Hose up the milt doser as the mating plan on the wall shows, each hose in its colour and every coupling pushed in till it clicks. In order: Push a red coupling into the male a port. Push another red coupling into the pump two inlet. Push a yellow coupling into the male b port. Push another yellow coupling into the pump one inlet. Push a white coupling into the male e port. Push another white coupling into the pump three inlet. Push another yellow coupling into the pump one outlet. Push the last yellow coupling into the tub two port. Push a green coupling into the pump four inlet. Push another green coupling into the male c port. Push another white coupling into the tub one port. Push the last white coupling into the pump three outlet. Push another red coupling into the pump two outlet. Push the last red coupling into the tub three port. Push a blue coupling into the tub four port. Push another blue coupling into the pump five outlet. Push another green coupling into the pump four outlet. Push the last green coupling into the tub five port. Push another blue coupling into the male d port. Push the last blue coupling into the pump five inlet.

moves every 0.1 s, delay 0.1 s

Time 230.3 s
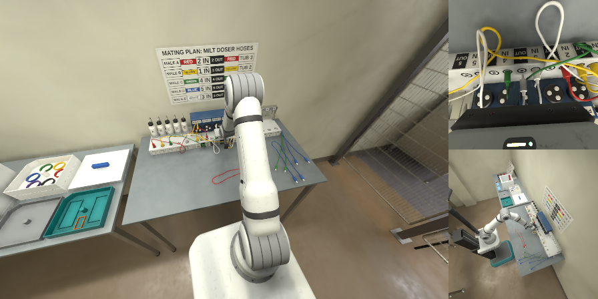C547 R494668441483569570403500477014e513550349 E483547

R501508500
R500507499
R500506499
R500506499
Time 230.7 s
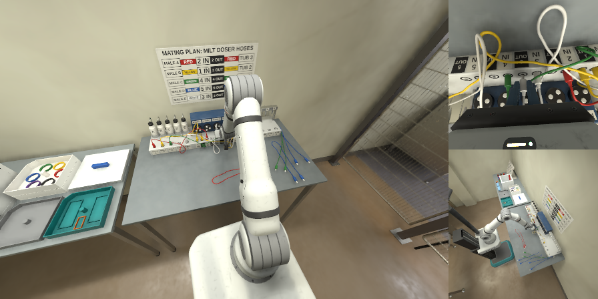C547 R494670441483569570403500477014e513552350 E483547

R500507499499500499500
R500507499
R500507499498500500500
R500506499
